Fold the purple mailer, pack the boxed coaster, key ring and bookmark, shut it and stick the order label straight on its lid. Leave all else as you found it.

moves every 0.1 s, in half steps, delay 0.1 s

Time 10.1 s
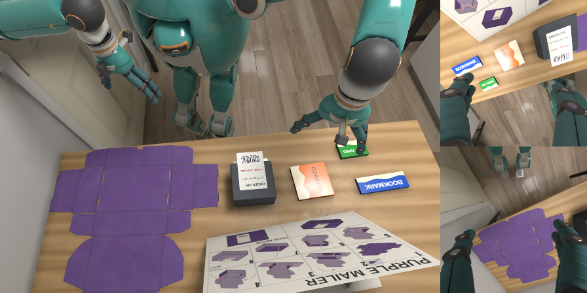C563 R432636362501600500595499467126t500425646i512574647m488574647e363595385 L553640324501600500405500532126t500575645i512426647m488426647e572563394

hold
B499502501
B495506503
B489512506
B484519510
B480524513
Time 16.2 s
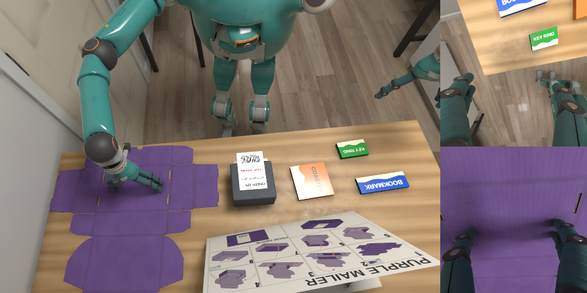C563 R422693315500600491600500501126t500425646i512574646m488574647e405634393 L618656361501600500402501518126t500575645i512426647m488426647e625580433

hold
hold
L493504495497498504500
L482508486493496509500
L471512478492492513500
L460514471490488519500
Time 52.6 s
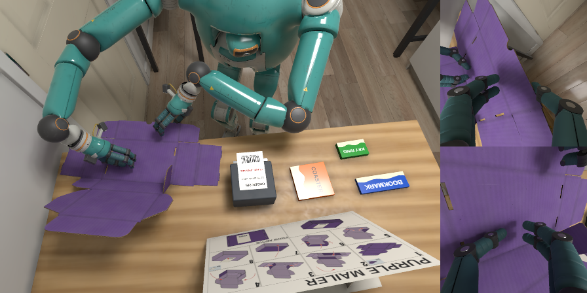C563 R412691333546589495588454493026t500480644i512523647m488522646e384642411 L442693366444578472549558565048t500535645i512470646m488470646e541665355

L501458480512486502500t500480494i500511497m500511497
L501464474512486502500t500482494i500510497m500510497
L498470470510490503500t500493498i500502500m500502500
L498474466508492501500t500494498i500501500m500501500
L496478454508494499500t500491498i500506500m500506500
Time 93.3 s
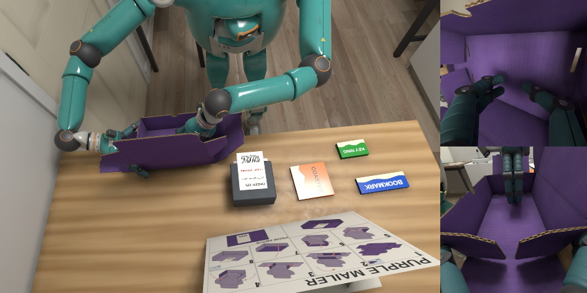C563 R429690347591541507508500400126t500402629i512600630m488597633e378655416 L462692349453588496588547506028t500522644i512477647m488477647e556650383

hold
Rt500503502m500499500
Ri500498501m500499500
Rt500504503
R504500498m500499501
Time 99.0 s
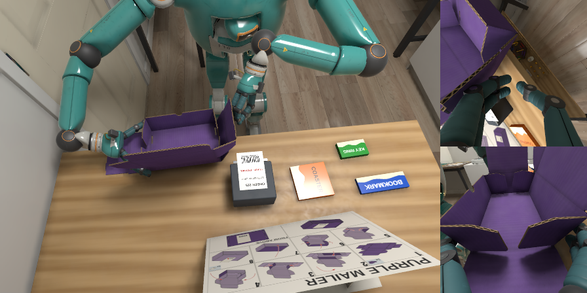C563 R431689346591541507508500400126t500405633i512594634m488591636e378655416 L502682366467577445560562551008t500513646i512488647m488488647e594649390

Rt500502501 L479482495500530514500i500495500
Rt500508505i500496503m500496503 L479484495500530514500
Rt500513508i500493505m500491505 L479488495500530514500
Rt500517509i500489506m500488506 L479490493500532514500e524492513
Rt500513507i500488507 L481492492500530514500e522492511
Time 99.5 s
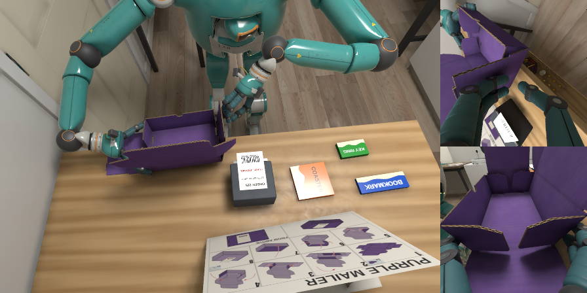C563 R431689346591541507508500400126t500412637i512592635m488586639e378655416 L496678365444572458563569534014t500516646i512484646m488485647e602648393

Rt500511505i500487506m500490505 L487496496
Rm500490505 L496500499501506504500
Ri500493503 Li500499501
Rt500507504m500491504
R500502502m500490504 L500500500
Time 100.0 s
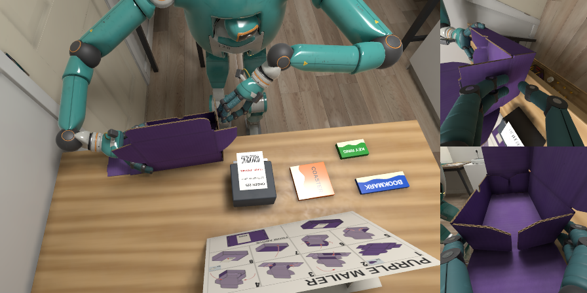C563 R431689346591541507508500400126t500418640i512584639m488581642e378655417 L493677364436568465563573527015t500516646i512484647m488485647e604647395

Rt500508504
Rt500509504i500494503m500489505 Li500500501
Ri500493504m500488505 Li500500501
Rm500487505 Li500501500
Rm500487505 Li500500499
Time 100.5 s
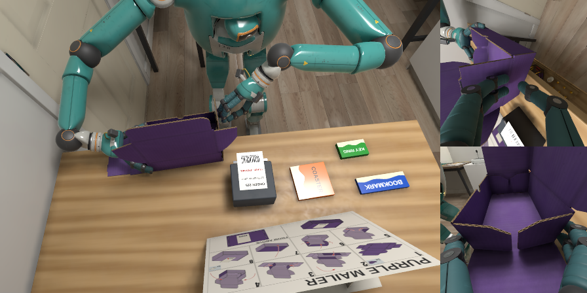C563 R431689347591541507508500400126t500418640i512583640m488580642e378655417 L494677364436568465563573527014t500516646i512485647m488485647e604647395

Rt500509504m500486505
hold
hold
L496500499501512506500
R502502502 L490500497502526512500
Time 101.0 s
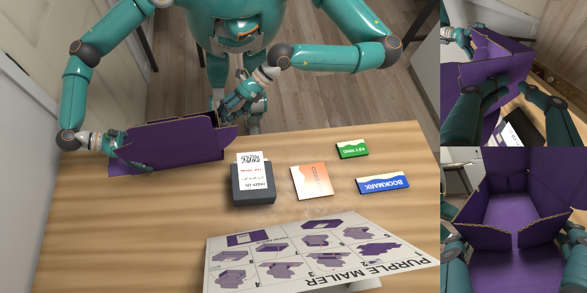C563 R430689347591541507508500400126t500418640i512583641m488577643e378655417 L493677365435568466563573526014t500516646i512486646m488485647e604647395

Rt500511506i500491505m500490505 L487500496500532514500i500498501
Rt500508505i500491505m500500502 L485500494500532514500
Rt500504503i500494504m500503500 L483502492501526508500
Ri500494503m500504499 L479504495502518498500t500504500i500493502m500494501
Rt500499500i500495503m500503499 L475508497502510486500i500492501m500492501
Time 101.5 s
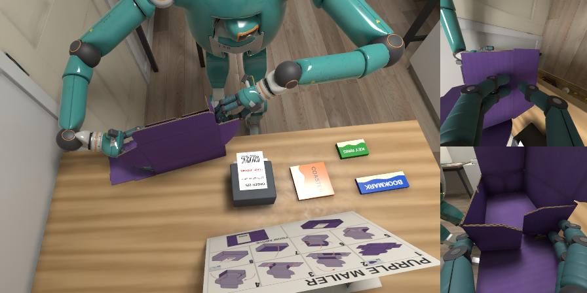C563 R431689347591541506507500400126t500428647i512581643m488569648e377655417 L490678364422561486560579511012t500516646i512485646m488488645e606647396

Rt500498499i500494503m500503499 L475512497503504475500m500490502
Rt500497499i500493504 L479512497502500471500t500504500i500491501m500487502
Rt500490495i500493503m500510496 L484512498500498470500t500504500i500492501m500487503
Ri500490505m500509496 L486514500500498470500t500505500i500490501m500484503
Rt500493496i500486506 L488512498499498480500i500492500m500485503
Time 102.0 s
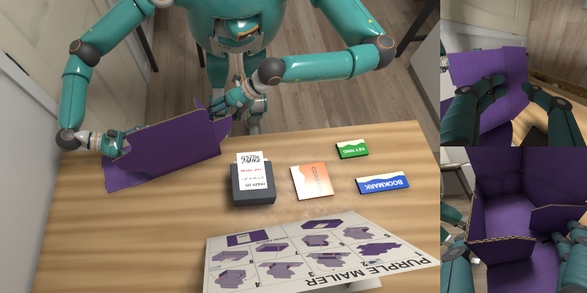C563 R430690346591541505505500400126t500425645i512591638m488574646e377655417 L486679364435575489575566510025t500522646i512477647m488482645e596641389

Ri500481509 Li500494500m500485503
Ri500478511 L496508499
Ri500475513 L496508499502500498500i500498500m500486503
Ri500472513 Li500499500
Ri500470514 Li500501500
R500500500500500500500i500467514 L500500500500500500500m500486504
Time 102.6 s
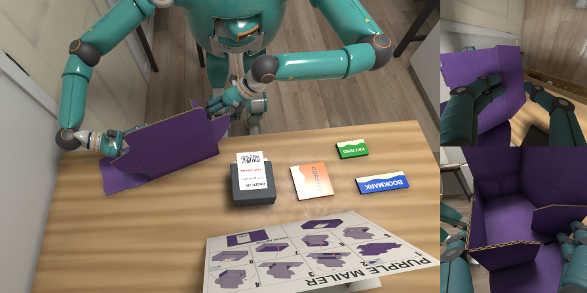C563 R430689346591541504504500400126t500418641i512593635m488581643e377654418 L485680364441580488579560510034t500525646i512471647m488477645e592639387

Ri500465514 Li500502500
Ri500468512 Li500503500
Ri500470510 Li500503500
Ri500470510
Li500502500m500486504
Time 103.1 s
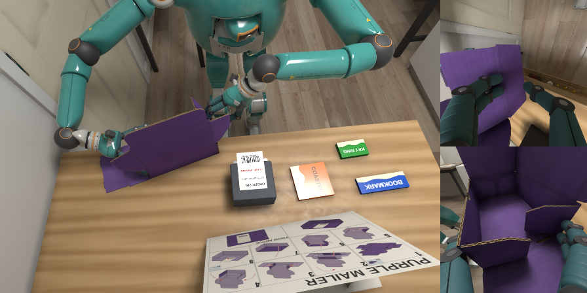C563 R429689345591541501501501400126t500418641i512583642m488581643e376654418 L486680364441580488579560509032t500525646i512474647m488477646e593639387

Ri500471509 Lm500485504
Ri500471509 L491504495499498496500
Ri500470509 L487510496501498490500
L483516494502498482500t500503500i500497500m500480503
L479524497500498470500m500479503
L480532499497498464500m500478504
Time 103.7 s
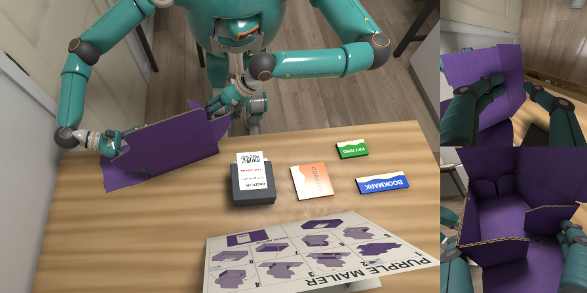C563 R429689345591541501500501400126t500418641i512582642m488581643e376654419 L485679364446583487583556510032t500525646i512476647m488478646e589637386

Ri500469510 L482538500497496460500m500478504
L482550498499496458500t500499500i500498502m500478505
L484562498499496458500m500476506
R497506494502500500500 L497504494500500500500t500500499i500495505m500472507
L501504492503502510500t500501500i500493507m500469508
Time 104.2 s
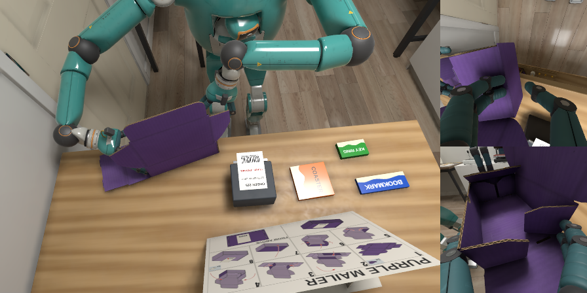C563 R428688346591541499500499400126t500418641i512581642m488581643e376654419 L482679365471594481595531510030t500527646i512479642m488482642e573628381

Lt500501500i500494504m500471505
Rt500503502i500477506 Li500497501m500484501
Ri500478506 Li500495501m500496500
Rt500504503i500479505 Li500493502m500504500
Rt500504503i500481505 Lm500509500
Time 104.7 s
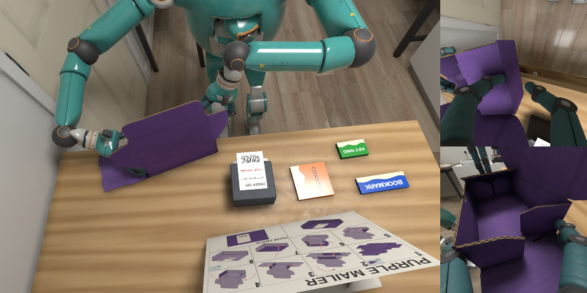C563 R427689344591540498498499400126t500416640i512575646m488581643e376654419 L482678364466592483593536509046t500528646i512477646m488451650e576629381

Rt500505503i500482505 Li500492502m500513499
Ri500482505 Li500491503m500517499
Rt500506503i500482505 Li500490503m500517498
Rt500505502i500483504 Li500489503m500517497
Ri500484504 Li500488503m500516497
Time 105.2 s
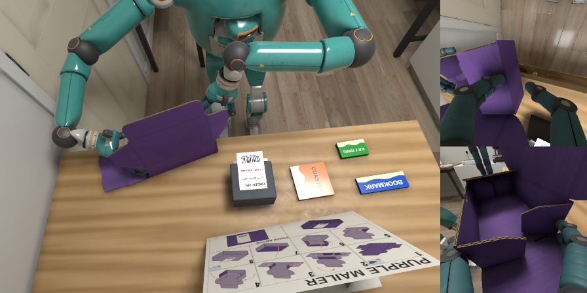C563 R427689344591540499499499400126t500417641i512577645m488581643e376654419 L482678364466592483593536509041t500528646i512477646m488462649e576629381

Lm500514497
Ri500485505 Li500487503m500512498
Ri500486505 Li500486503m500509498
Ri500487505 Li500486503
Rt500501501 Li500486503m500501500
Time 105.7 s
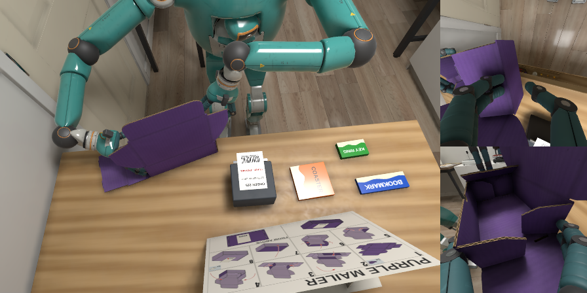C563 R427689344591540499499499400126t500420642i512577644m488581643e376654419 L482678364466593483593536509033t500528646i512476646m488479645e576629381

Ri500488505 Li500485503m500495501
Rt500500501i500488504 Lm500493502
Rt500501500i500489504 Li500485503
Rt500501500i500489504 Li500484503m500495501
Rt500501500i500490504 Lm500494501
Lt500503500i500480503m500490502
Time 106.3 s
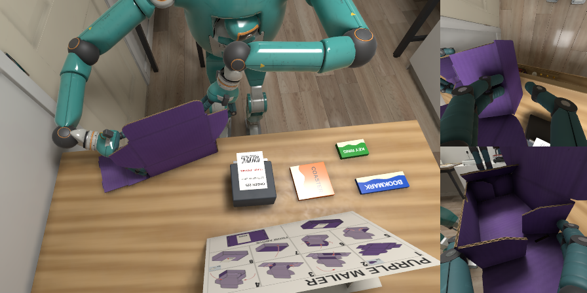C563 R427689344591540499499500400126t500419642i512578644m488581643e376654419 L483679364466593483593535509035t500528646i512475646m488477646e576629381

Ri500491503 L496506499500496500500t500505500i500477502m500487501
R504502501500498500500 L498504498500492502500t500502500i500480503m500490502
Ri500491503 L498502500499492504500m500496501
Ri500492503 L500498502499494504500t500496500i500499500m500504500
Ri500493503 L501496504499494504500i500506498m500506499
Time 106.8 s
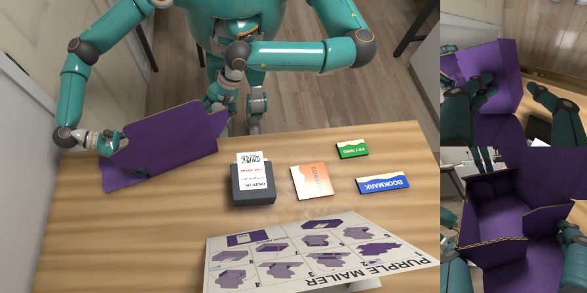C563 R428689345591540499499500400126t500419642i512576644m488581643e376654419 L482678364464591482592538512053t500531646i512456649m488466647e577630381

Rt500499500i500498501 L500494502499492504500i500506498m500507499
Ri500504499 L496498501499492504500i500511499
Ri500507497 L492500499499492504500i500512500
Ri500508497 L490504499500492502500t500498500i500501500
L490506499500492502500t500494499i500501499m500504499
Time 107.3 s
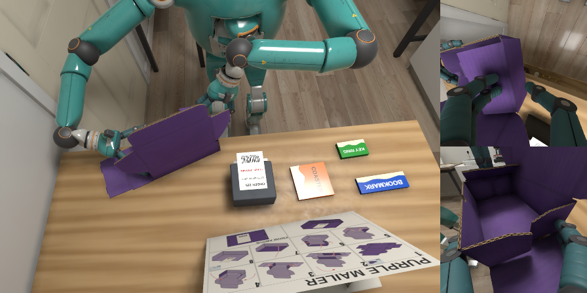C563 R428689345591541500500500400126t500418642i512576645m488581643e376654419 L481677364462590478589542518040t500527646i512468647m488473647e578631382

L490506497498494502500t500491497i500503498m500508498
L490506497498494502500t500491497i500505499
L490508499500494500500t500504501i500506501m500498501
L490508497500494500500i500505502
L489508495500492502500t500508502i500504502m500494502
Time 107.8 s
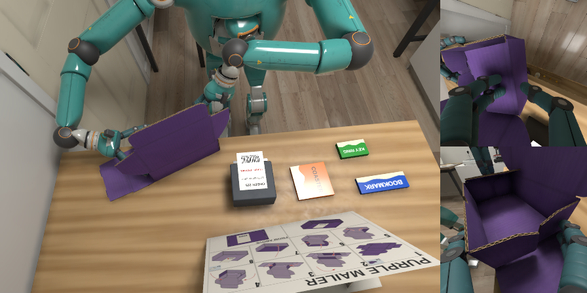C563 R428689345591541500500500400126t500418642i512581643m488581643e376654419 L478678364461589475587544523029t500521644i512473645m488478646e576632381

L490510497500492502500
L490512497500494500500m500499500
L489512495498494500500i500498502
L491510495498494500500i500497502
L496508499i500497502
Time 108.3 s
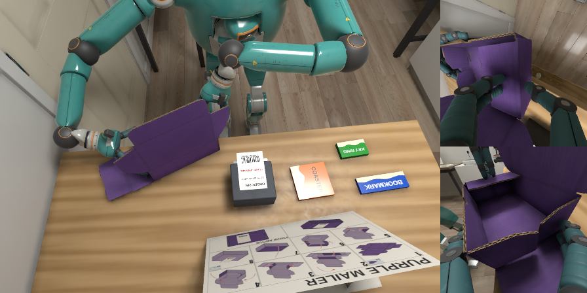C563 R428689345591541500500500400126t500418642i512581643m488581643e376654419 L476679363461588472584546527034t500527645i512477647m488474647e573633381

Li500497501
hold
Li500497500
R500502500
R500508500
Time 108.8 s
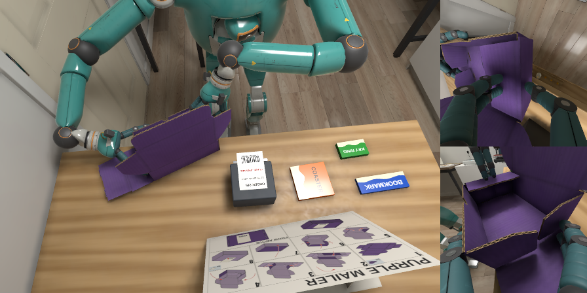C563 R428689345591541500500500400126t500418642i512581643m488581643e376654419 L475680363461588472584546528036t500527645i512474647m488474647e573633381

R500512500
R500514500 Li500499500
R500512500500502500500 L498506500501498496500t500501500i500499500m500499500
L494512503499492492500
L492516503498486488500i500500499e467488496
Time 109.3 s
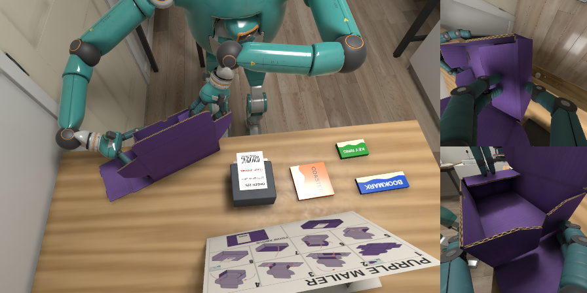C563 R428692345591540499499499400126t500418642i512581643m488581643e376655419 L475680363463588471584545530038t500527645i512471647m488474647e572633381

L492518503498486488500i500501499
L496516501499488490500
L498510500499494494500i500502500
hold
Li500503500
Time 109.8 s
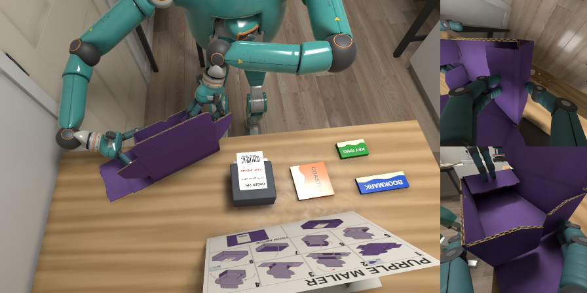C563 R428692345591540499499499400126t500418642i512581643m488581643e376655419 L474683363472590467584540537039t500528645i512471646m488473647e565631380

hold
L500508498501498490500i500504501
L498518498501496478500
L494526499502496467500t500498500i500501500m500502500
L494528499502494466500t500494499i500504499m500505499
